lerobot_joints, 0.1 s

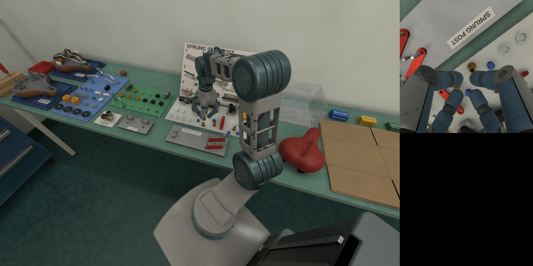R joints 90 -74 15 105 0 61 35, 413 -267 883, 0 0 -100, 64 -77 -1, 21, tips 0 -20 157, 20 0 157, 0 20 158, -20 0 157. Torso joints 500. Camera -3 115 1465, 47 -39 -79, -64 -77 0
{"j1.pos": 89.9, "j2.pos": -73.9, "j3.pos": 14.8, "j4.pos": 105.0, "j5.pos": -0.3, "j6.pos": 60.5, "j7.pos": 34.7, "grip.pos": 13, "thumb_x.pos": 0.0, "thumb_y.pos": -19.8, "thumb_z.pos": 157.3, "index_x.pos": 19.9, "index_y.pos": 0.0, "index_z.pos": 157.5, "middle_x.pos": 0.0, "middle_y.pos": 20.0, "middle_z.pos": 157.6, "ring_x.pos": -20.0, "ring_y.pos": 0.0, "ring_z.pos": 157.5, "t1.pos": 499.9}

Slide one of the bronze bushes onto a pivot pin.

{"j1.pos": 88.7, "j2.pos": -72.7, "j3.pos": 16.0, "j4.pos": 103.1, "j5.pos": 0.1, "j6.pos": 60.7, "j7.pos": 31.8, "grip.pos": 13, "thumb_x.pos": 0.0, "thumb_y.pos": -19.7, "thumb_z.pos": 157.5, "index_x.pos": 19.5, "index_y.pos": 0.0, "index_z.pos": 157.6, "middle_x.pos": 0.0, "middle_y.pos": 20.2, "middle_z.pos": 157.6, "ring_x.pos": -19.6, "ring_y.pos": 0.0, "ring_z.pos": 157.5, "t1.pos": 499.9}
